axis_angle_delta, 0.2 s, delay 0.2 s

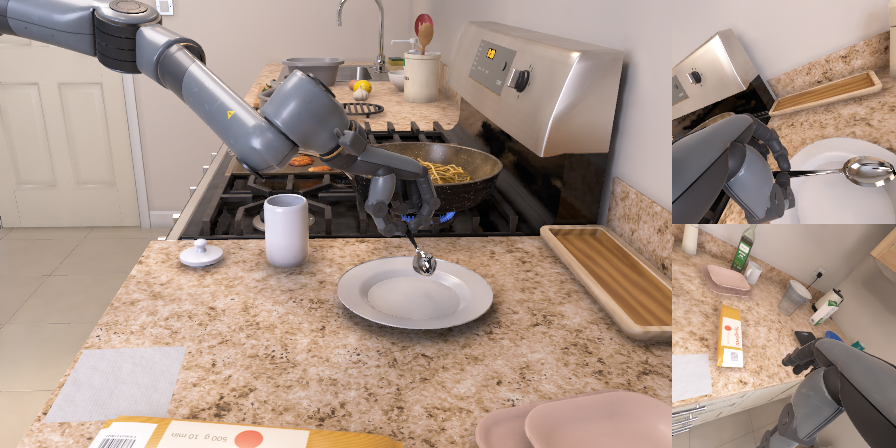R 627 -23 1154, 0 0 -100, 100 0 0, 96, tips 17 -13 122, 29 106 123, 6 107 125, -18 107 121. L 745 522 993, 21 9 -97, -23 -96 -14, 0, tips 17 -35 108, 24 -51 109, 6 -44 69, -13 -42 61. Camera 1201 -97 1302, -64 67 -36, 72 69 0

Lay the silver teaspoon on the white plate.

right position: 0.0 0.0 0.0
left position: 0.3 -0.4 -2.2; rotation: -0.19 -0.98 -0.03 0.6; thumb: 0.2 -0.6 -0.3; index: 0.0 0.3 -0.2; middle: 0.0 0.0 0.0; ring: 0.0 0.0 0.0
